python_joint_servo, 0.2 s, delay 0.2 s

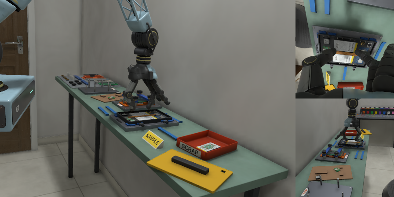R joints -19 31 11 115 -10 35 16, 580 274 68, 1 0 -100, 94 35 0, 57, tips 0 -38 176, 30 123 159, 0 42 178, -30 121 160. Torso joints 470. Camera 334 -782 360, 25 94 -23, 97 -23 8
arm.servo_j([-0.329, 0.536, 0.192, 2.009, -0.177, 0.608, 0.278])
arm.gripper.move(0.057)
arm.move_thumb(0.000, -0.038, 0.176)
arm.move_index(0.030, 0.123, 0.159)
arm.move_middle(0.000, 0.042, 0.178)
arm.move_ring(-0.030, 0.121, 0.160)
torso.move(0.470)

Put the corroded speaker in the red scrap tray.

arm.servo_j([-0.248, 0.519, 0.267, 2.051, -0.240, 0.593, 0.028])
arm.gripper.move(0.040)
arm.move_thumb(0.000, -0.019, 0.176)
arm.move_index(0.030, 0.125, 0.157)
arm.move_middle(0.000, 0.043, 0.178)
arm.move_ring(-0.030, 0.125, 0.156)
